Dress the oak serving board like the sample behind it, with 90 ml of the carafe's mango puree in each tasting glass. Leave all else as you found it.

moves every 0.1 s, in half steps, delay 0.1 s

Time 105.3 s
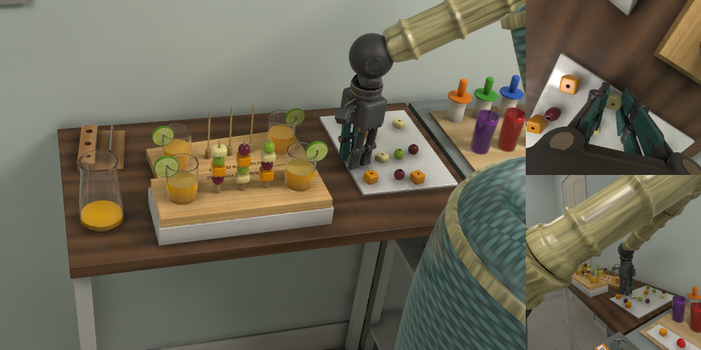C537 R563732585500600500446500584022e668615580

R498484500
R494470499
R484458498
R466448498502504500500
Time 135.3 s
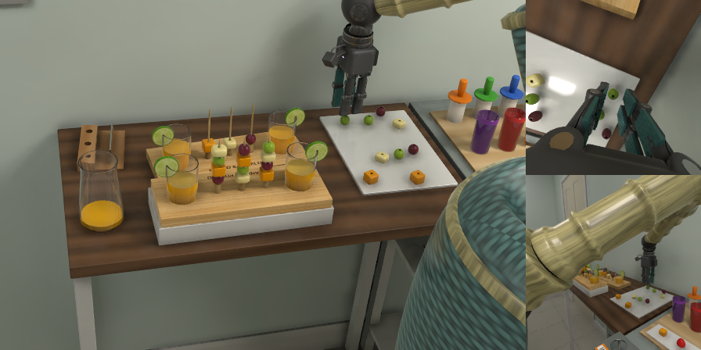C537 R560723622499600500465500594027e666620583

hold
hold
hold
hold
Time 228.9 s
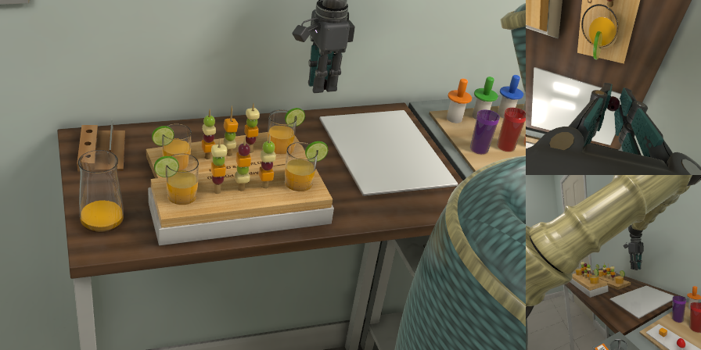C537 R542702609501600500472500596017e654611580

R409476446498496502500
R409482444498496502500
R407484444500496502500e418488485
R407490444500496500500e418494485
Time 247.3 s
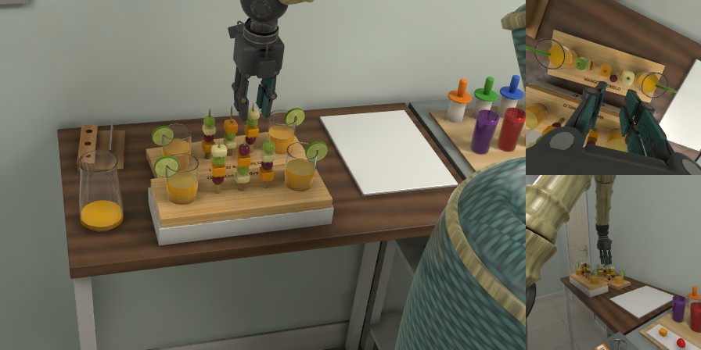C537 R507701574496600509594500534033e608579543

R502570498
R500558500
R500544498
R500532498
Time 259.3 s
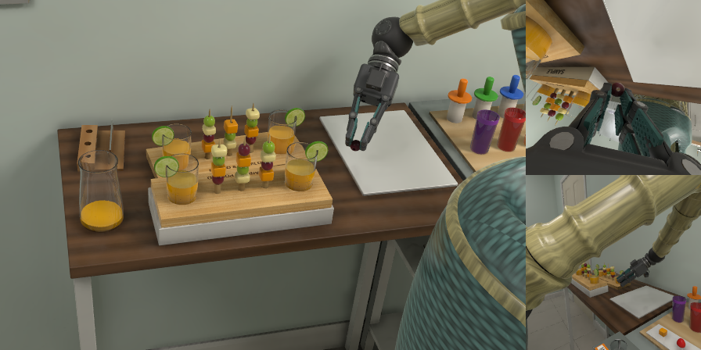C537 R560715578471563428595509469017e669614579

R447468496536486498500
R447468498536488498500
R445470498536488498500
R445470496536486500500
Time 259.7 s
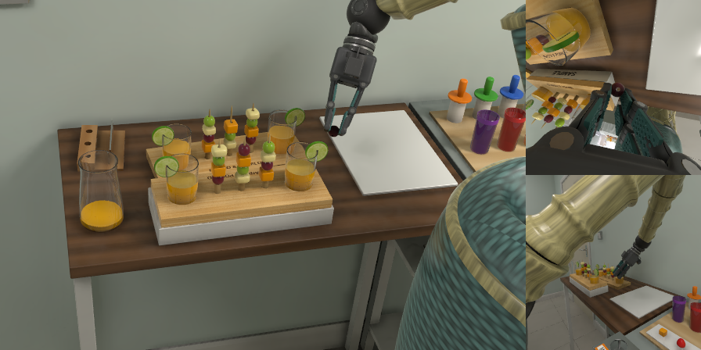C537 R548708578478581445597514483017e656599571

R445472496536486500500e442446454
R447474498534488498500
R445478498534488498500
R443478496536486500500
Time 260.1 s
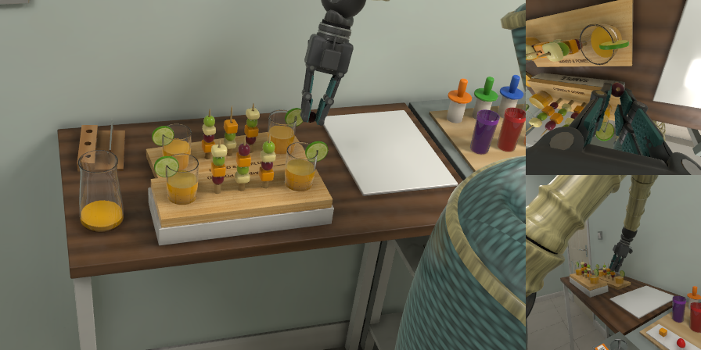C537 R536702577484593466599516497017e642587560

R443480496536486500500
R445482498536486498500
R443486498536488498500
R441486499536488500500
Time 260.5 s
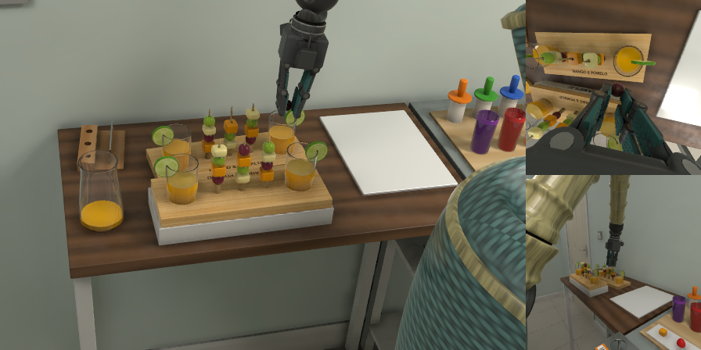C537 R524698577487599491598514512017e626577546

R443490496536486500500e427472424
R443494496536486500500e422478420
R443498498534488500500
R445502496534488498500
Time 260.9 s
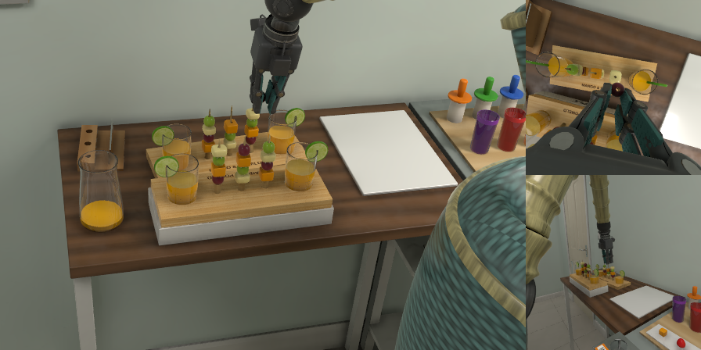C537 R511697576488598516596508525017e609571529

R453506497528490499500
R466508500522492499500
R480508500512494501500
R492506499506498501500
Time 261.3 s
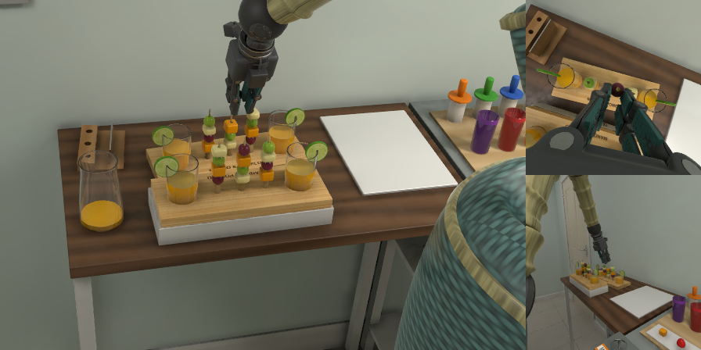C537 R501698576487593536594501534017e592569512

R498504500
hold
R500500500
hold
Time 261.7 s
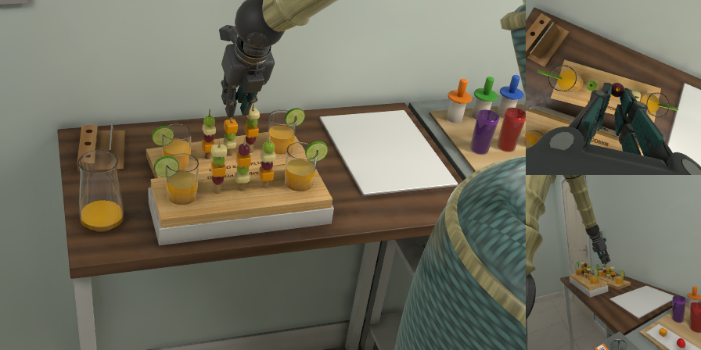C537 R500699576486591538594500535017e590570510

hold
R500502498
R502506500
R502508500
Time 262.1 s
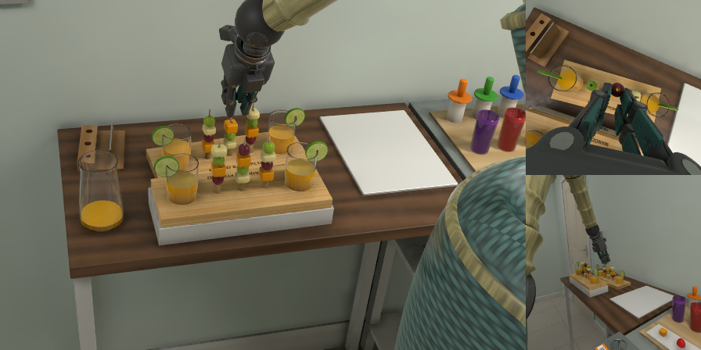C537 R499699576486591538594500535017e590570510

R500510500
R500510498
R500512498
R500516500
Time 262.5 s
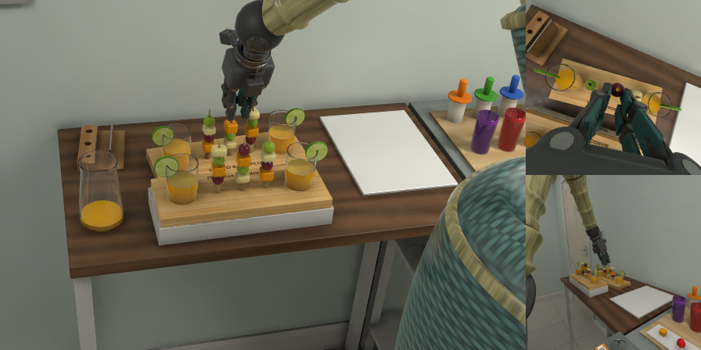C537 R500701576486591538594500534017e588570510

R500520500
R500526500
R500532500
R500536500e483514512
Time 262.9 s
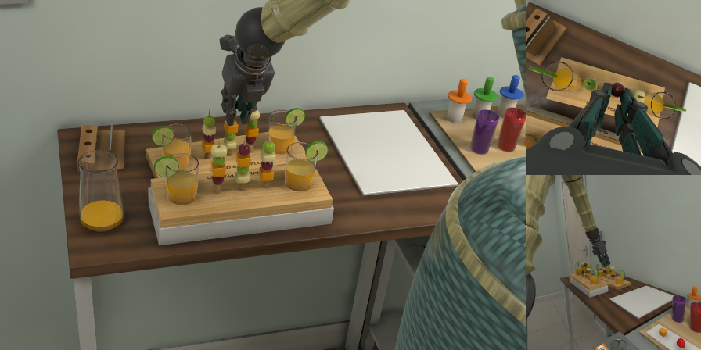C537 R500704576485591539594501534017e586571509

R500534500e485514514
R500530500e487512514
R500526500
hold
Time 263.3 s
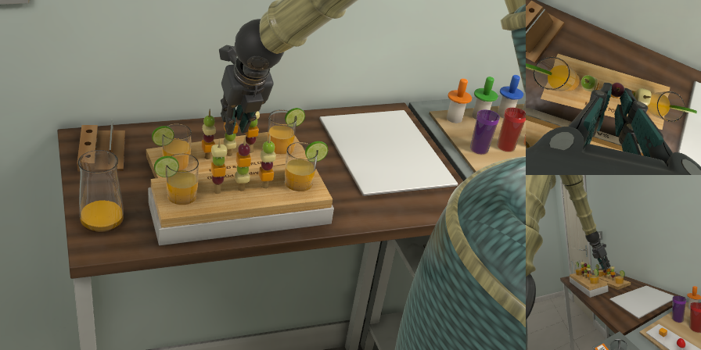C537 R500709576485591539594501535017e582573509

R500512502
hold
hold
R500516500498500498490
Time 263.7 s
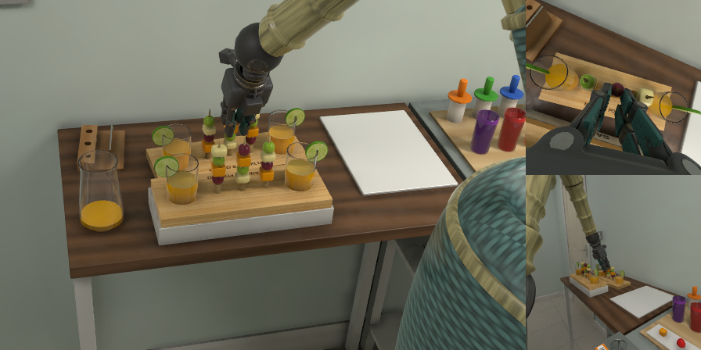C537 R500711576485591539594500535017e582574509

R500520500
R500518500
hold
hold
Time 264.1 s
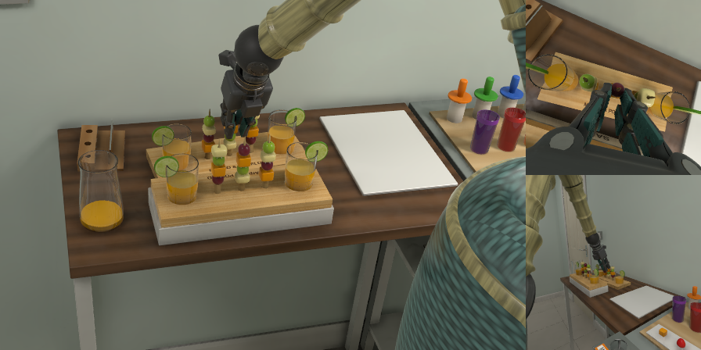C537 R500711576485591539594500535017e580574508

hold
hold
R500508500
R500500500498500498510
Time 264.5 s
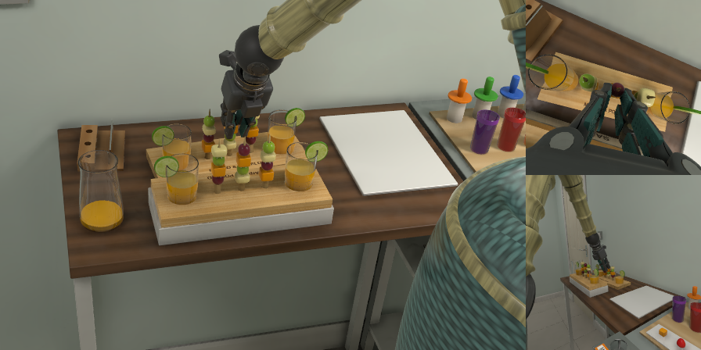C537 R500711576485591539594501535017e580574508

hold
R500500500498500498500
hold
hold
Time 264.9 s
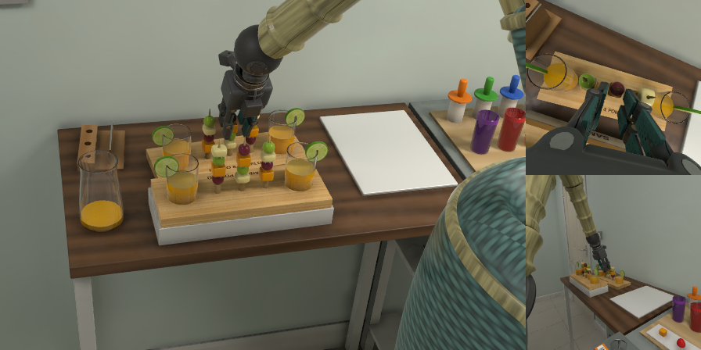C537 R500712576486591539594500535027e581574509

hold
R500492498
R502482498
R503466494
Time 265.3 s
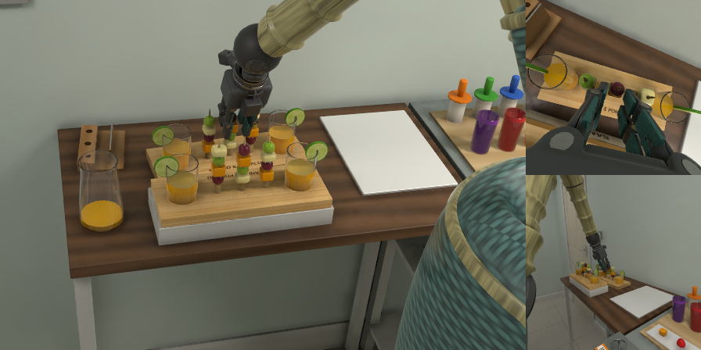C537 R500711576486591538594500535027e582574510

R505450489500500500510
R509434487
R514424484500500500530e562468493
R522418481
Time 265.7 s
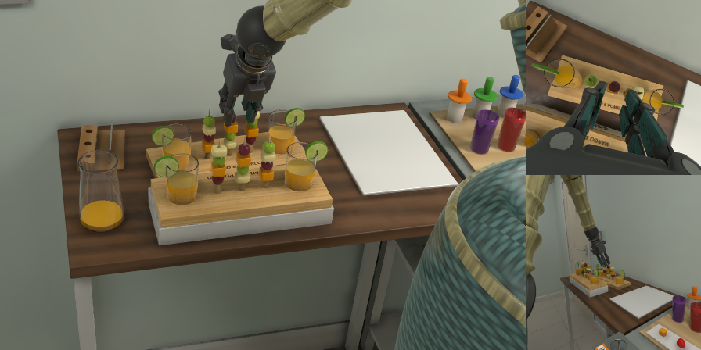C537 R501700574486591538594500535038e589569507

R528414479498500500532
R530414476
R530416476500500500527
R526428481e560480483
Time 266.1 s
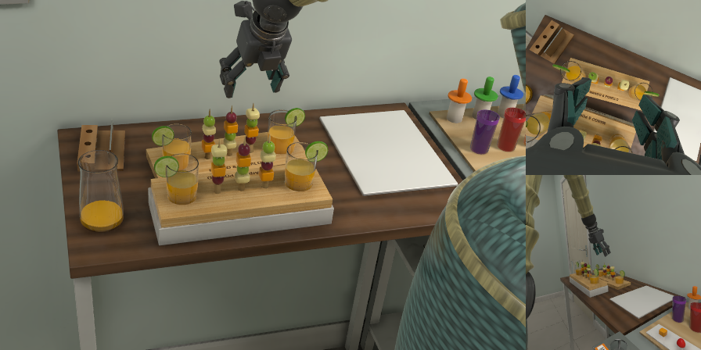C537 R506681569485591538594501535082e605562503

R520442486500500498508
R513464492
R505480493
R502492496
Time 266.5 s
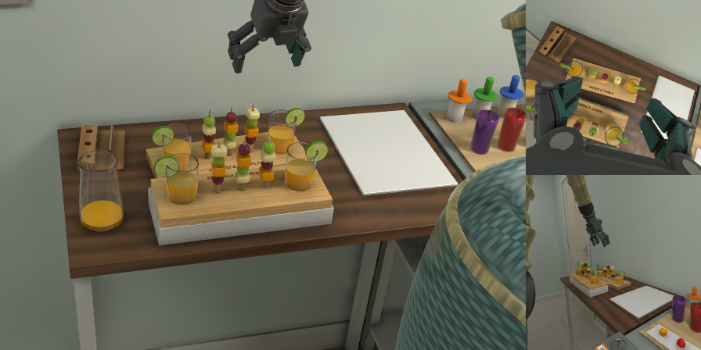C537 R511668566486591538594500535100e616558500

hold
hold
hold
hold
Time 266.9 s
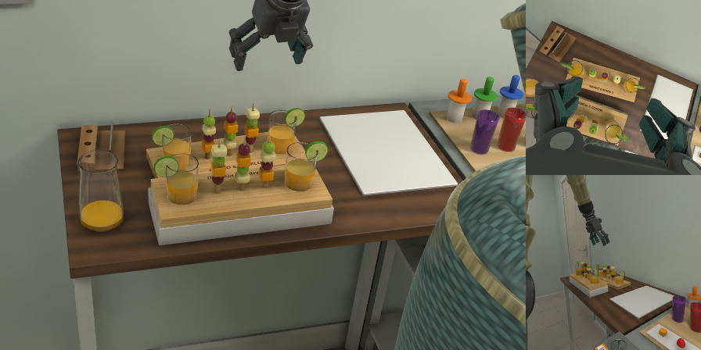C537 R512667566486591538594500535100e616558500

hold
hold
hold
hold
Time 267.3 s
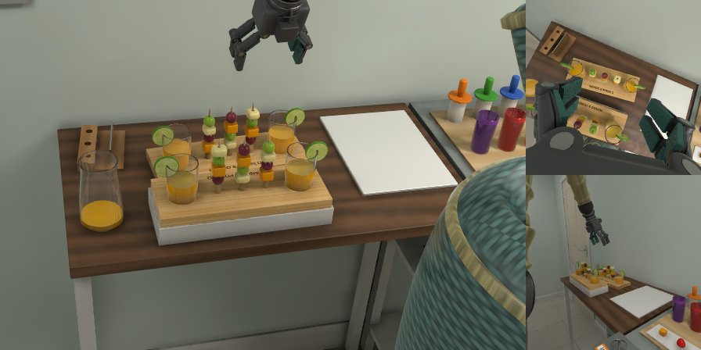C537 R512668566486591538594500535100e616558500

hold
hold
hold
hold
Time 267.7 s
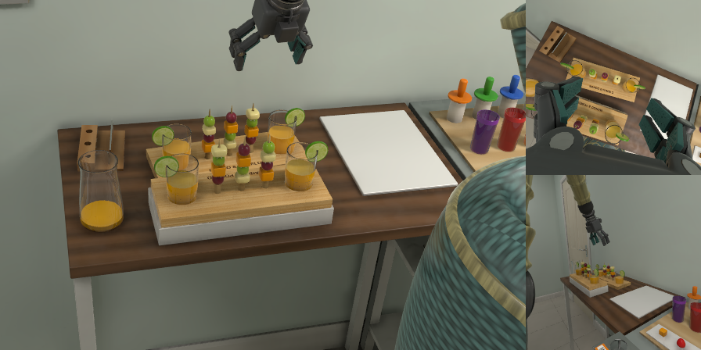C537 R512668566486591538594500535100e616558500

hold
hold
hold
hold
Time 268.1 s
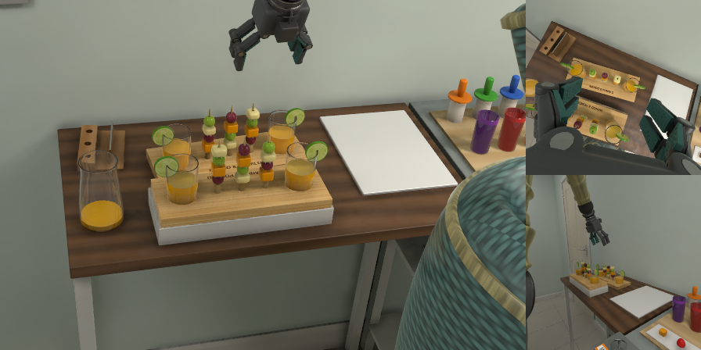C537 R512668566486591538594500535100e616558500

done
